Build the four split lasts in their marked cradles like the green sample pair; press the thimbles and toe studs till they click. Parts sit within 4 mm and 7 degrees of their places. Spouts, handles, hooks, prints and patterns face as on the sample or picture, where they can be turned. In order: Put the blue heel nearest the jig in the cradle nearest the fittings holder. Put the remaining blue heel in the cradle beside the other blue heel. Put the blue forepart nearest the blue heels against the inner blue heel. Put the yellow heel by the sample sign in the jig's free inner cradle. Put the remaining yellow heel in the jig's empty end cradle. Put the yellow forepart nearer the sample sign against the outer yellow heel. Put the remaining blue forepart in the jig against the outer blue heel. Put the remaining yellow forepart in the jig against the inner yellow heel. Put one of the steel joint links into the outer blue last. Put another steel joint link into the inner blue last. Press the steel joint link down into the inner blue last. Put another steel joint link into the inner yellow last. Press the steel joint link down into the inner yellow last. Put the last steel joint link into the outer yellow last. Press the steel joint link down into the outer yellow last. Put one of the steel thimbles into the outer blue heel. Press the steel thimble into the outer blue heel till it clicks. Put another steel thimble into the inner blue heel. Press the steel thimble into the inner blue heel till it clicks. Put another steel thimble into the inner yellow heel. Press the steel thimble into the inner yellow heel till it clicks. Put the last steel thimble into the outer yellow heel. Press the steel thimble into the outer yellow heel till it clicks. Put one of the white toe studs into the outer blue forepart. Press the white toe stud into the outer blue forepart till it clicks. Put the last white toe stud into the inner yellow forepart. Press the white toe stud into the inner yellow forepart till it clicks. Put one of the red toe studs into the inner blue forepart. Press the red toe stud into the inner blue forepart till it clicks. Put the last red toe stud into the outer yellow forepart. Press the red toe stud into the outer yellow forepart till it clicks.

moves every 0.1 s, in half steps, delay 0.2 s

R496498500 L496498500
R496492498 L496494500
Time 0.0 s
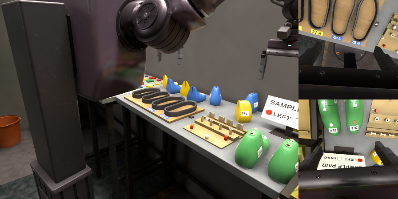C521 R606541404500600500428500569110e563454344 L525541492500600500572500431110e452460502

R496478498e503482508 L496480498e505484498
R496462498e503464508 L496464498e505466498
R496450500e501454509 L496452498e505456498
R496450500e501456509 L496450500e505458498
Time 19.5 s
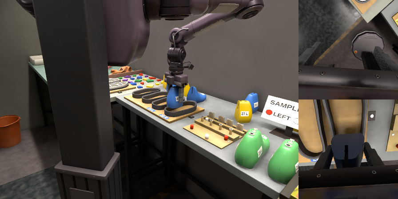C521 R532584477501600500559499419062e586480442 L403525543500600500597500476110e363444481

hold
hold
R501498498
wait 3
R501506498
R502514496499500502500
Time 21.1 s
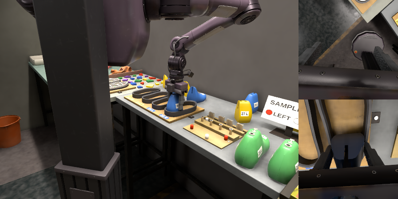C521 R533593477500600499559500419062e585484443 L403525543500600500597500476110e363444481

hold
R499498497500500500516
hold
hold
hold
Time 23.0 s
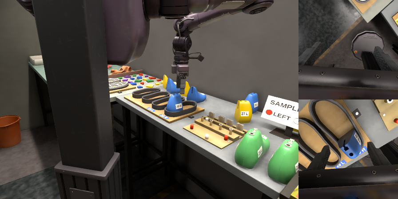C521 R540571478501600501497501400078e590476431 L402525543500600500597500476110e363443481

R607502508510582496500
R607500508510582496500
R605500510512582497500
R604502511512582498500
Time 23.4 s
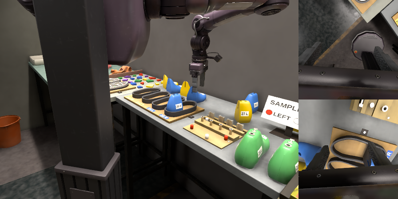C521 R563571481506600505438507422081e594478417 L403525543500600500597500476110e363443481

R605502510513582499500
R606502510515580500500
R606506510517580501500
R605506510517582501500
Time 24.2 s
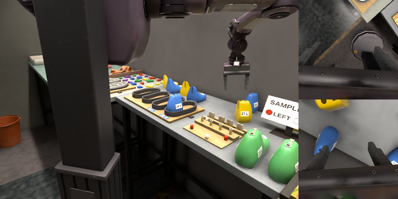C521 R610573486516598512408511537081e594481408 L403525543500600500597500476110e363443481

R560502506514548502500
R536498502509528499500
R513498499503512499500
R503498499500504500500
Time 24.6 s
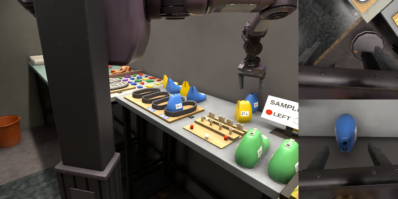C521 R629575488520597515436501577081e594481411 L403525543500600500597500476110e363443481

hold
hold
hold
hold
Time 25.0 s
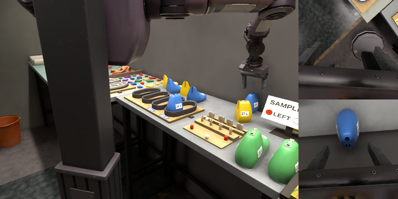C521 R631575488521597515441500581081e594481412 L403525543500600500597500476110e363443481

R495496496
hold
hold
R496498498
hold
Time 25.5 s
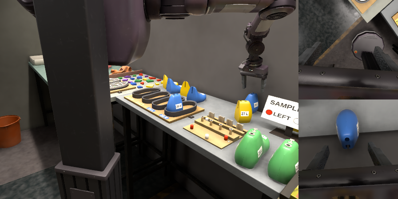C521 R631575488521597515441500581081e594481412 L403525543500600500597500476110e363443481

hold
R499510497e500514504 Le507508503
R499524497
R499548497503500499500
R497566501503498499500
R496570498
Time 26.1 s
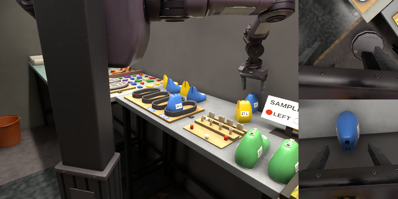C521 R631578488521597514441501581081e594483412 L403525543500600500597500476110e363445481

R498560499
R498542499
R497526497
R496512498
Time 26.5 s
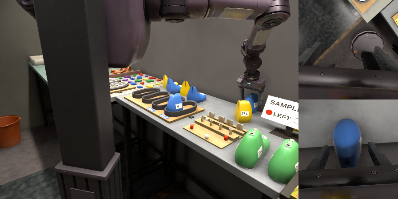C521 R631593488521597515440500580081e593487417 L403525543500600500597500476110e363444481

hold
hold
R499496497500500500460
R499496497500500500460
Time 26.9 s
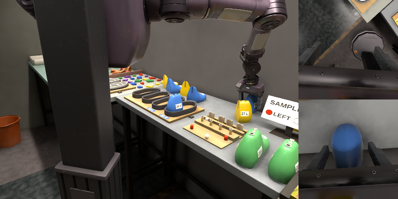C521 R631597488521597516440500580081e593488418 L403525543500600500597500476110e363444481

R498496499500500500460
R498498499
R498498499500500500460
R497498497500500500460
R497498497500500500490
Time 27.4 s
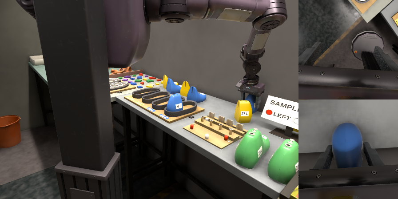C521 R631596488521597516440500580063e593488418 L403525543500600500597500476110e363444481

R497498497500500500490
R499498497500500500490
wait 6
R498498499
hold
hold
R498484499499490497500
R498468499495474496500
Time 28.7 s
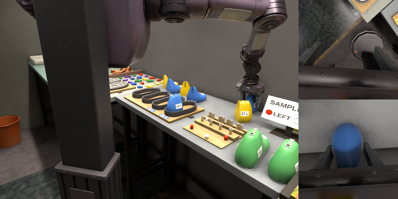C521 R631596488521597516440500580062e593488418 L403525543500600500597500476110e363444481

R496440500491452492500
R489420500485432489500e504470484
R477418499482418486500e505470483
R461430501480410485500
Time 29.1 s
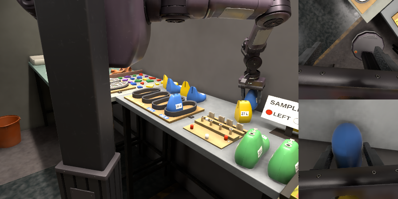C521 R631588488521596516421507561062e594486415 L403525543500600500597500476110e363444481

R445446503480408485500
R434458507480408485500
R430464507480408485500
R428464506480408485500
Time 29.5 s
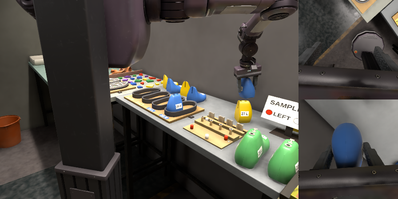C521 R622575489521597516402521497062e594481410 L403525543500600500597500476110e363444481

R427466504480408485500
R427464504480408485500e497484512
R427464504480408485500
R428464506480410485500
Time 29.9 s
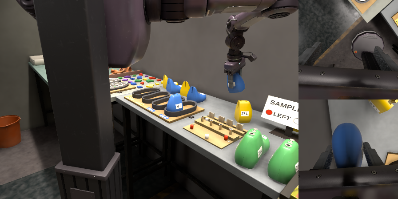C521 R606568491521597516431526432062e594480408 L403525543500600500597500476110e363444481

R429468505480410485500
R430466505480408485500
R429466505479408487500e496480535
R429466505479408487500e494476541
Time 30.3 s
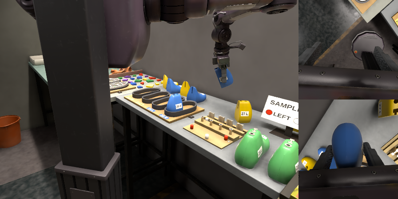C521 R591561492521597516495517402062e594477411 L403525543500600500597500476110e363444481

R429466505480408485500e493472538
R429468505480408485500
R429470505482410486500e487468547
R431476503480410485500e483458549
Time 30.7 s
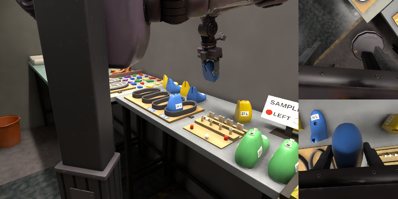C521 R576554493521597515561499421062e593473418 L403525543500600500597500476110e363445481

R433492504480408485500e479464554
R436508503479408487500e479480554
R438524504479410487500e481490555
R438536504482408486500e473494563
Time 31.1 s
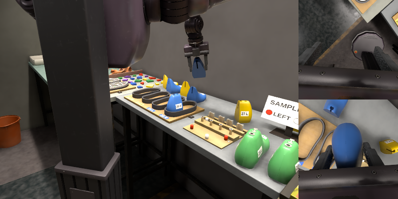C521 R561552495521597515596482480062e590465428 L403525543500600500597500476110e363444481

R438542502482408486500e467496567
R438542502479410487500e465498568
R440542503479410487500e460502568
R440544503482408486500e463514562
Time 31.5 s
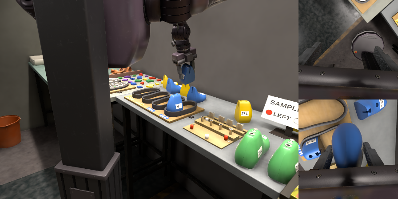C521 R547560496521597515583474549062e584463440 L403525543500600500597500476110e363444481

R440542503482408486500
R438542502479408487500
R440542503479408487500
R441542501481410488500
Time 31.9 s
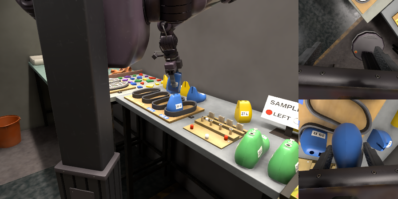C521 R534570497522596515528479594062e576465455 L403525543500600500597500476110e363444481

R445540503482414486500
R452534501484422487500
R463524500488444493500
R478514500493466497500e471502518
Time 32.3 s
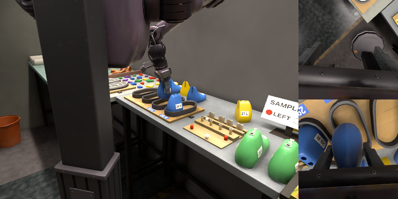C521 R521580499522596515462494592062e563469467 L402525543500600500597500476110e363444481

R492504499496484498500
hold
hold
hold
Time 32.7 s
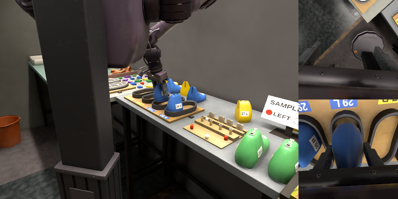C521 R517584499521597515442500581062e557469472 L402525543500600500597500476110e363445480

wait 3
R502498496
hold
hold
R503496497
hold
R502500496
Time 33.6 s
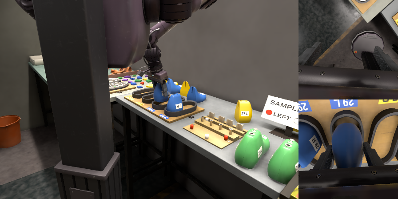C521 R517584499521597515442500582062e557469472 L402525543500600500597500476110e363445480

R502510496
R501518498
R501522498502498501500
R501524498
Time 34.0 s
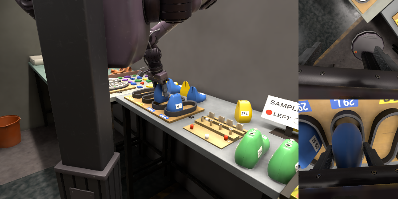C521 R517585499521597515442500582062e557470472 L402525543500600500597500476110e363445480

R503526497
R502520496
R500514496
R501506498
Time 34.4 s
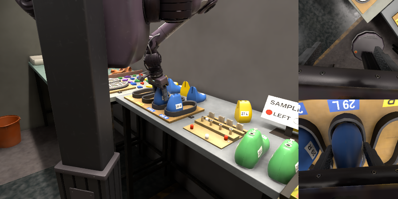C521 R517591499521597516442500581062e556474473 L402525543500600500597500476110e363445480

hold
hold
R502500496500500500515
hold
hold
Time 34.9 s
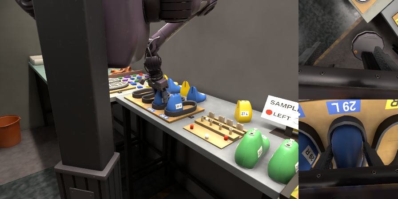C521 R517593499521597516442500581062e555476473 L402525543500600500597500476110e363445480

hold
hold
hold
R501486498502510501500
R501472498505524504500
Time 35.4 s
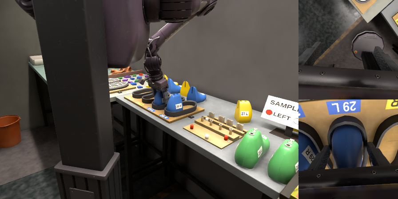C521 R517593499521597515442500581077e555476473 L402525543500600500597500476110e363445481

R502448496510544507500
R503428497513562510500
R506418500516574513500
R516422504516582513507
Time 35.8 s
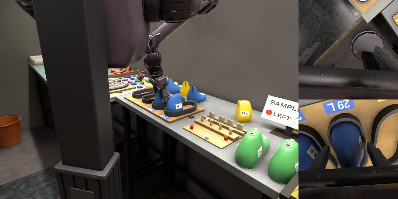C521 R517587499521596515458495590077e558473472 L402525543500600500597500476110e363445481

R530442511515584515500
R542462518512586518500
R553480524512586518500e541504465
R560492528510584517500e536506467
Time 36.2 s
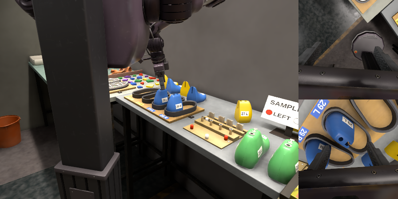C521 R521571500520597514517482597077e566468465 L402525543500600500597500476110e363445481

R562496528507584518500
R563496527506584518500
R563498527505584515500
R562500528505584513500
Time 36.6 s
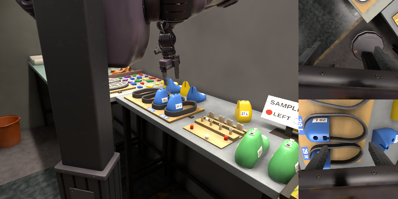C521 R533569507514599510574483565084e575470457 L403525543500600500597500476110e363444481

R562506528503584512500
R561512526502584512500
R561516526500586511500e498520506
R558518527500584511500e493518510
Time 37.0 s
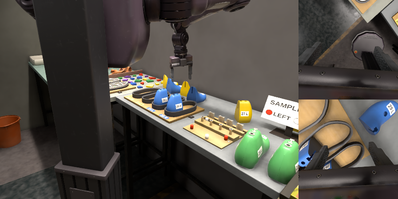C521 R546569514508600506599492506084e579474452 L403525543500600500597500476110e363444481

R553520524499578508500
R547518522500570506500
R533512514498550504500
R519506506498530504500
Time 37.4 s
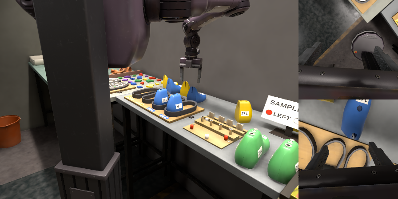C521 R559573520502600501584499446084e579478453 L403525543500600500597500476110e363444481

R508502501499514502500
hold
hold
hold
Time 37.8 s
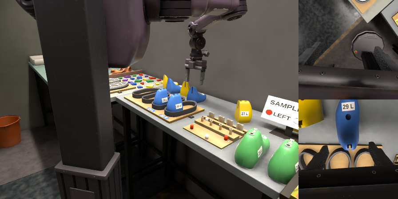C521 R564575522499600500566500425084e579481454 L403525543500600500597500476110e363444480

hold
R502510496
R502526496501498498500
R502552496
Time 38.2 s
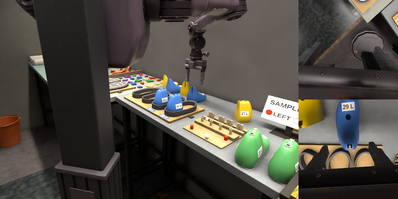C521 R564576522499600500566500425084e578481454 L403525543500600500597500476110e363444480

R499570497
R499572497
R501560498
R499544497
